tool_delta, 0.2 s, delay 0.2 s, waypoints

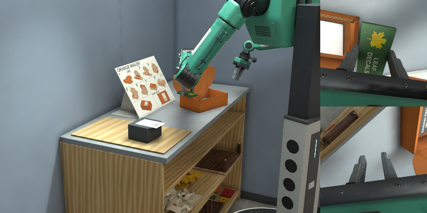R 464 600 2515, -36 93 -10, -73 -35 -60, 30. L 147 611 2214, 0 100 -1, -76 -1 -65, 57. Base. Camera 730, 0 30 95, 100 0 0

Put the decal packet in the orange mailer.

R500501500 L470396509500500499495 B500500500
